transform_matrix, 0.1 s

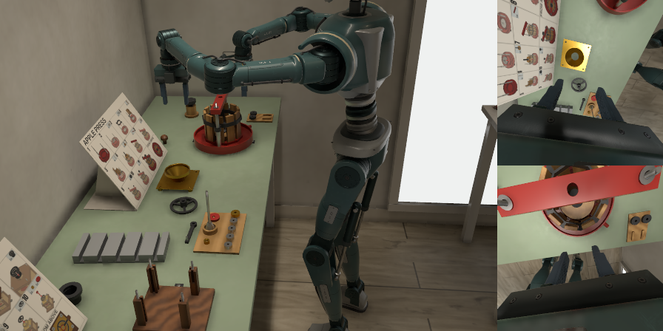R 476 -77 235, 1 0 -100, 41 -91 1, 44. L 539 302 332, 0 0 -100, -94 -35 0, 62. Base. Camera -395 1560 973, 40 -76 -51, -89 -45 -4
right matrix: 0.912 0.410 0.006 0.476 0.410 -0.912 -0.004 -0.077 0.004 0.006 -1.000 0.235; gripper: 0.044
left matrix: 0.346 -0.938 -0.002 0.539 -0.938 -0.346 0.000 0.302 0.000 0.002 -1.000 0.332; gripper: 0.062
base: 0.000 0.000 0.000

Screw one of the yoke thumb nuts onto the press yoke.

right matrix: 0.981 0.193 -0.005 0.469 0.193 -0.981 -0.008 -0.133 -0.006 0.007 -1.000 0.219
left matrix: 0.346 -0.938 -0.002 0.539 -0.938 -0.346 0.000 0.302 -0.001 0.001 -1.000 0.332
